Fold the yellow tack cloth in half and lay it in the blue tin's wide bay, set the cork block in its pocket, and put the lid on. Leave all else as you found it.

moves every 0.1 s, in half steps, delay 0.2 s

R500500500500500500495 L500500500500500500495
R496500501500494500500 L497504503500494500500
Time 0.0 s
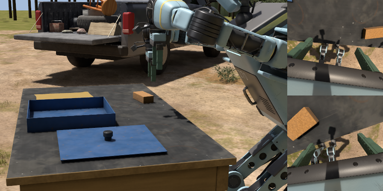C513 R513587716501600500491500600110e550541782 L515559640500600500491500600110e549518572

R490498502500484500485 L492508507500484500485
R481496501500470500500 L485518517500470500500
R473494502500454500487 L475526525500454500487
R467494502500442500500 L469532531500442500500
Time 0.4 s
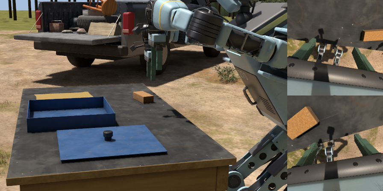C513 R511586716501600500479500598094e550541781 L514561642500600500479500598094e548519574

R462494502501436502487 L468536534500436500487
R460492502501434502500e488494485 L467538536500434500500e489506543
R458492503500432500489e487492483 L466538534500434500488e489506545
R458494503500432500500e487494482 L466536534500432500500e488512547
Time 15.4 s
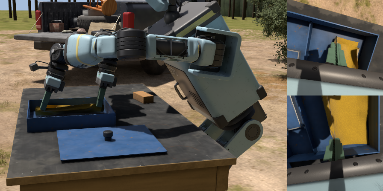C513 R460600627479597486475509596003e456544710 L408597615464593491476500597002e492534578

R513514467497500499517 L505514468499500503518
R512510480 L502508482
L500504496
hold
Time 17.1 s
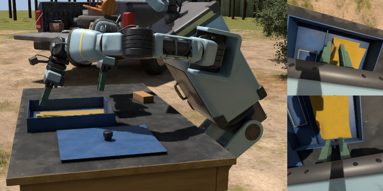C513 R459582641483598486475509596020e451535726 L410586606463593491476500597020e498529572

R484492631506500493500e494504622 L596488534498524477500e526480477
R482492631508500493500e504504621 L610496541499528475508e526484477
R484492631507500491500e512504622 L615500548500532472500e521488481
R483492629505500492500 L613500555501534474508e515490488
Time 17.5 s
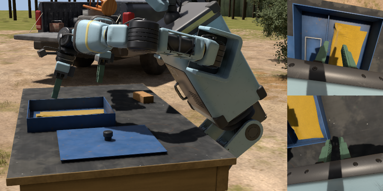C513 R455580669488599490475506597020e449536752 L427582612475597494491504600040e503524567

R482492631506500493500 L608502563500538477500e506490498
R484492631508500493500 L603502572500542478507
R483492629508500493500 L594502584502544482500
R482492627505500492500 L585504594501546487506
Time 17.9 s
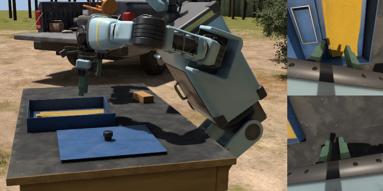C513 R452578697493600494475504597020e456537778 L451582624491600498518504598056e505522566

R484492620505500492500 L576506602501548491500e464490546
R486494608504500494500 L569506606502548493506
R488494582505500496500 L561506609501550497500
R493496554 L556506611502550499505
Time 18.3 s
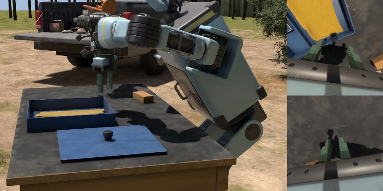C513 R448576726499600498475502597020e468539799 L470583647500600500555500584068e498521575

R497498525 L549506605502546499500
R498500507 L543504595502542499500e463498583
L533504569502532499500e478492564
L522502545502520499500e486498542
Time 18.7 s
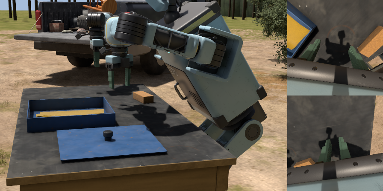C513 R447575733500600499475501597020e472539803 L480584668500600500578500563073e488521593

L510502522500510500500
hold
hold
R500500500
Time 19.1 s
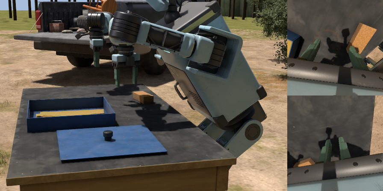C513 R447575733500600500475500597020e472539803 L484585676500600500586500551073e486520599

B499500499
B490499494
B475498485
B462497477
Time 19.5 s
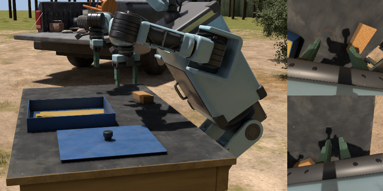C513 R447575734500600500476500597020e474539804 L484585676500600500586500551073e487520600

B456496474
B459496476
B472497483
B489499493
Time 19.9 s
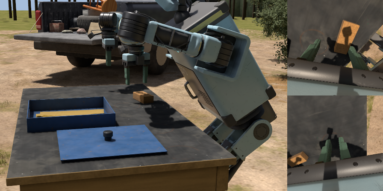C513 R467575747500600500482500598020e499539816 L500584687500600500589500545073e497520612

hold
hold
hold
hold
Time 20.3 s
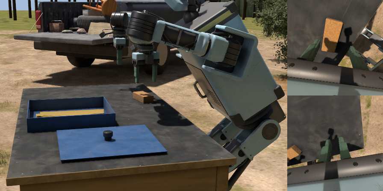C513 R472575750500600500484500599020e504539818 L504585690500600500590500543073e499520613

hold
hold
hold
hold
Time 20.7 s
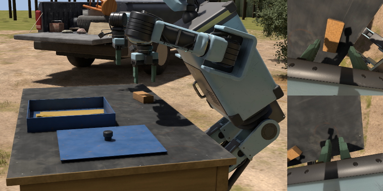C513 R472575750500600500484500599020e503539818 L504585690500600500590500543073e499520613

L486500486500502500503
L469500469500502500508
L447502445500504500500
L430502428500506500504
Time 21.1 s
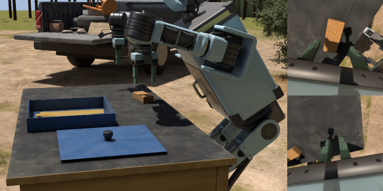C513 R472575751500600500484500599020e503539818 L502585688500600500590500543081e499521610

L417502418500508500500e521516427
L413502413500508500505e524510435
L412502410498508501500
L409502409499508503505
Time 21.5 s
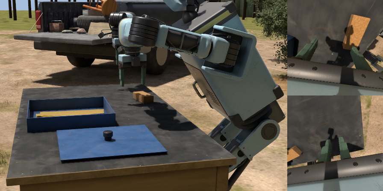C513 R472575750500600500484500599020e503539818 L486585672500600500592499538090e504524595

L410504410499508503500
L410502410498508501505
L412502410500508500500e508512482
L412502410500508500505e506504489
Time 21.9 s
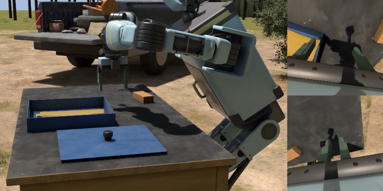C513 R472575750500600500484500599020e504539818 L467585652500600500595500533100e507529586

L410502410499508503500
L411504414499508503500
L424528426498508501500
L442552445
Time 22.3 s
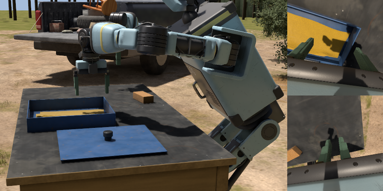C513 R472575750500600500484500599020e503539818 L447585633500600500596500527105e508531585

L467568470499502503500
L488568492e498528501
L501554502
L501534502
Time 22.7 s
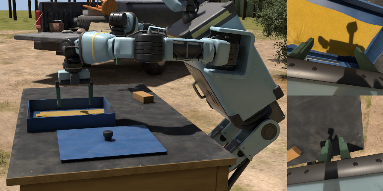C513 R472575750500600500484500599020e503539818 L437597622500600500597500524105e506539587

L497516493
L495506482500500500503
L493506477
L493506475
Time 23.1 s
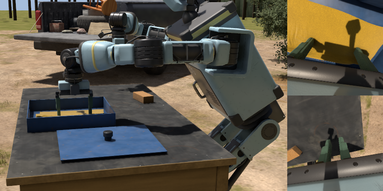C513 R472575751500600500484500599020e503539818 L437602621499600500597501524106e506540587

L494506474
L495506476
hold
hold
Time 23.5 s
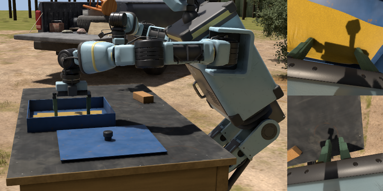C513 R472575751500600500484500599020e503539818 L435602616499600500597500524108e506541586

L499506498
hold
hold
hold
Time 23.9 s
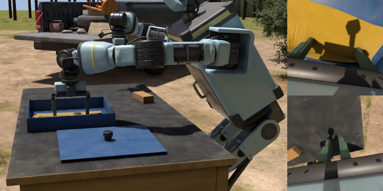C513 R472575751500600500484500599020e503539818 L435602615499600500597500524108e506541586

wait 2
L504506509
L508504521
L509494524
L507476519
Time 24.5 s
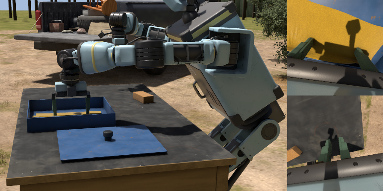C513 R472575750500600500484500599020e503539818 L435602617500600500597500524108e506541586

L502442512e503468501
L506418510500500500496e504454500
L530426533500498500500e512456491
L557452559500496500495
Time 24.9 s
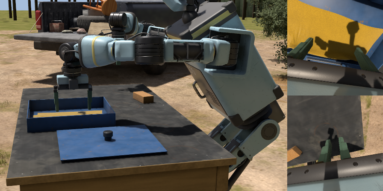C513 R472575750500600500484500599020e503539818 L437591620499600500597501524104e506535586

L575476578500494500500
L583492588501492497495
L586500591501492497500e503486501
L586502591502492499495e497482510
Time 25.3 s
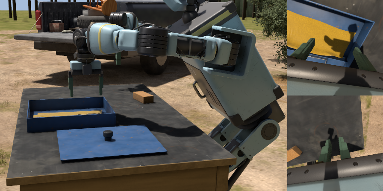C513 R472575750500600500484500599020e503539818 L452585636499600500596501528095e509530584

L587500593502492499500
L587500593502492499496
L587502593501492497500
L586502591499492498495e479484545
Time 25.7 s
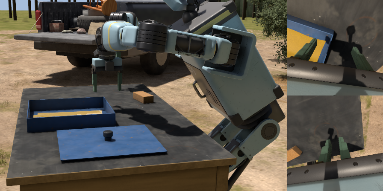C513 R472575750500600500484500599020e504539818 L471585655499600500594501534086e507527587

L586500591500492500500e477480556
L586500589502494499496e477482562
L581500582501494497500
L572502575501494497500
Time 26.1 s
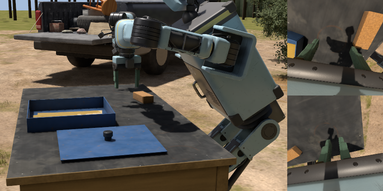C513 R472575751500600500484500599020e503539818 L489586675499600500592501539077e502524599

L554500556502494499500
L535500536
L517500517
hold
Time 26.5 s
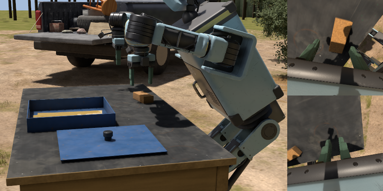C513 R472575751500600500484500599020e503539818 L501586688500600500590500543077e499522611

hold
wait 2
L499514503500500500497
L499530503498498501495
L500546500e494516507
